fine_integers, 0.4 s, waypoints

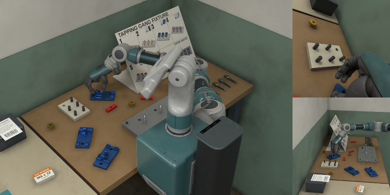R 677 -149 79, 5 5 -100, 64 76 7, 23, tips 15 28 124, 23 66 125, 7 66 125, -10 41 66, -21 39 60. Base. Camera -507 643 1159, 57 -53 -62, -68 -73 0
67662,-14944,7910,10618,29226,1047,2331,1462,2766,12444,2342,6596,12527,672,6597,12523,-956,4051,6589,-2108,3922,5961,0,0,0

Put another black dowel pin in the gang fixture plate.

75336,-6737,7080,15172,27013,1000,2352,1470,2755,12446,2341,6678,12530,671,6604,12520,-958,4059,6589,-2088,3922,5919,-1,9,1
